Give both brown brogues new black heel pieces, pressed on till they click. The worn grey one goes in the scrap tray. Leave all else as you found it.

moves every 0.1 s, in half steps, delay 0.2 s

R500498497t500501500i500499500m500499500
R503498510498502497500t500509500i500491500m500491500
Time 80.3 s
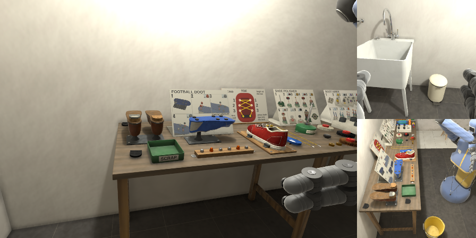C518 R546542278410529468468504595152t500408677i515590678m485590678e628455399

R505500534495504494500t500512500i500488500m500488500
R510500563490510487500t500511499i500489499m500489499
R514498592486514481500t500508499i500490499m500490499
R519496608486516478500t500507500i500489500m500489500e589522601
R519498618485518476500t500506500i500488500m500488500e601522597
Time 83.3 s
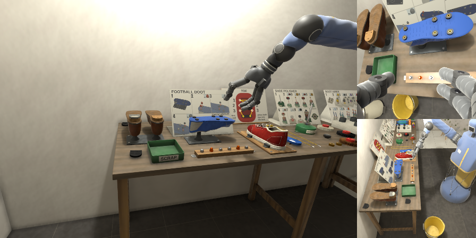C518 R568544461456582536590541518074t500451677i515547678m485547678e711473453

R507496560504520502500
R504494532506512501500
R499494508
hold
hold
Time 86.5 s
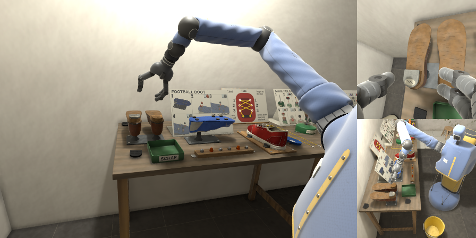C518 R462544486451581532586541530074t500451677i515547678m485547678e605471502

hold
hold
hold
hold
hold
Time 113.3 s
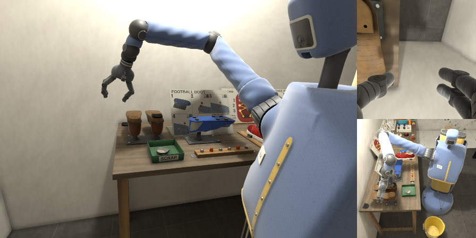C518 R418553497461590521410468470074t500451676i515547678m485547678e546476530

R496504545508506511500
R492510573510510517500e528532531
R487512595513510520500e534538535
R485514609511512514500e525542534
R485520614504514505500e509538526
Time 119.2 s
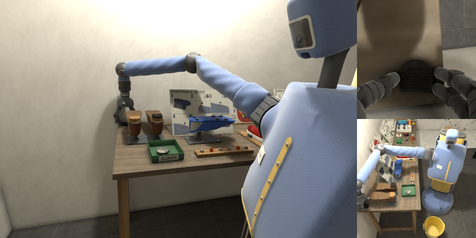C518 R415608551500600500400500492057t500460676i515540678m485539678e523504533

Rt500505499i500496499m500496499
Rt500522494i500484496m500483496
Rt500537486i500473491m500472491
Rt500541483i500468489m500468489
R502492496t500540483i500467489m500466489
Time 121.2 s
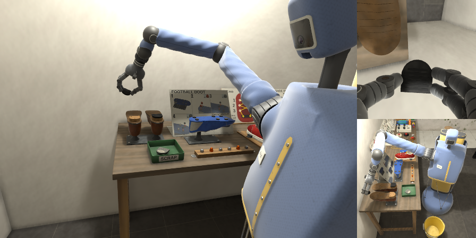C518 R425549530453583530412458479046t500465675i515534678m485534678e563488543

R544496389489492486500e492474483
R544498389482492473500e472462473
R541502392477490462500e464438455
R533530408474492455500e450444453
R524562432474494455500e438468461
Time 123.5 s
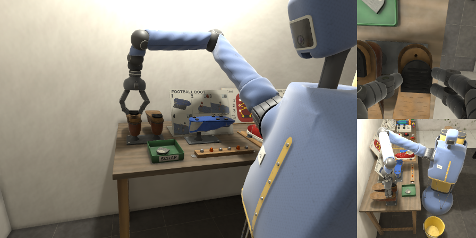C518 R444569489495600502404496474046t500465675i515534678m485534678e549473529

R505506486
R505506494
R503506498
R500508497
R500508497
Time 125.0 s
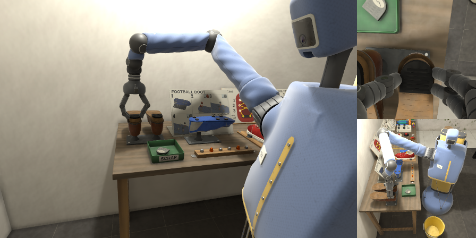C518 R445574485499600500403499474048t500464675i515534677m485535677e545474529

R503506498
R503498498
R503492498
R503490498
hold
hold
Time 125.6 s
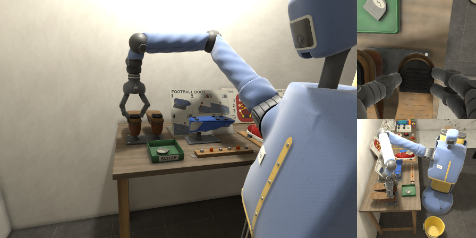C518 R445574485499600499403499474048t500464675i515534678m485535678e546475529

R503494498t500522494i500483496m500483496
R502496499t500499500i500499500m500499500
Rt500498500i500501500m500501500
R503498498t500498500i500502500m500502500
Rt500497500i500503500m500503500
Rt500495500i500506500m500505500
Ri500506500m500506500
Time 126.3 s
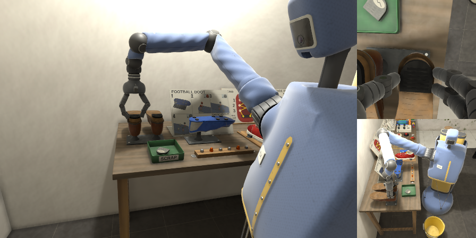C518 R445573485499600500403499474054t500461676i515537678m485537678e546474529

Rt500498501i500504500m500504500
Rt500499501m500501500
R500494497t500496501i500504500m500504500
R502478499502500506500t500489500i500511500m500510500
R505460496502500513500i500510500e534494509
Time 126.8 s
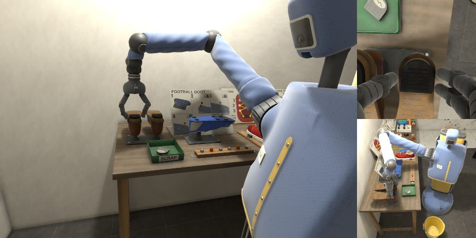C518 R446574485500600500403500474064t500456676i515542678m485543678e546474529

R522440489504498522500
R540426480507498530500
R563424470509500536500
R578432464509500538500e615530543
R577442462509498536500e606534538
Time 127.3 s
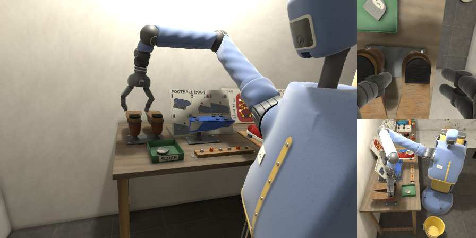C518 R449562483484599503405485473084t500446676i515552678m485552678e559474533

R565450466507498530500
R546464475506498521500e549540528
R532476483502500513500e522542526
R516488491502500506500e508530517
hold
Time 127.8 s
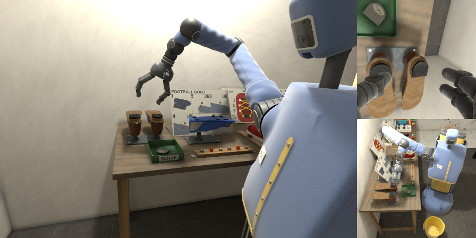C518 R467547476454588509414458470084t500446676i515553678m485552678e583481543

R502496496
hold
hold
hold
hold
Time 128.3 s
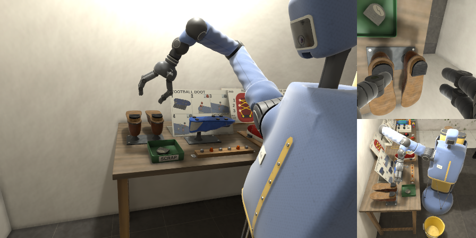C518 R469545475451587509415456470084t500446676i515553678m485552678e583484544

hold
hold
hold
hold
hold
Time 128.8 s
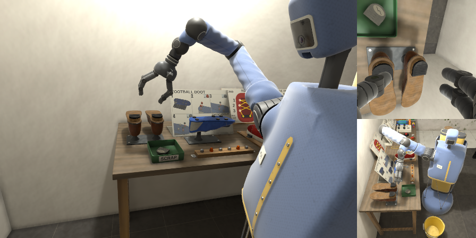C518 R469545475451587509415456470084t500446676i515553678m485552678e583484544

hold
hold
hold
hold
hold
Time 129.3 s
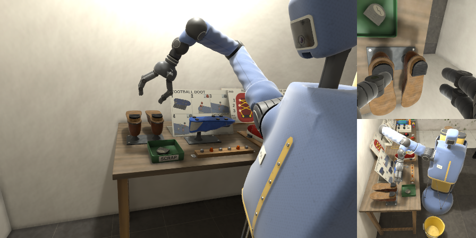C518 R469545475451587509415456470084t500446676i515553678m485552678e583484544

done
